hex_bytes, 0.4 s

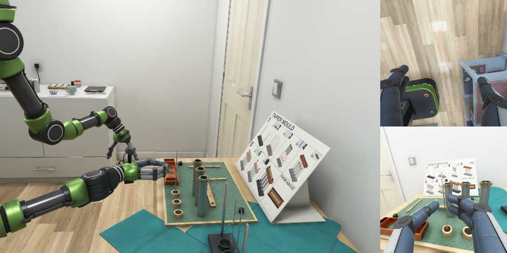R -69 454 878, 94 0 33, 33 0 -94, 15, tips 0 -17 145, 12 16 147, -12 15 146. L -322 659 1366, 1 100 1, 99 -1 -12, 126, tips 0 75 145, 12 -74 147, -12 -74 147. Base. Camera 1407, 2 33 95, 100 -5 0

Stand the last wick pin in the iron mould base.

80280097F800800800E07800800800800800800800800800800800800800800800000800800800800800800800800800800800800
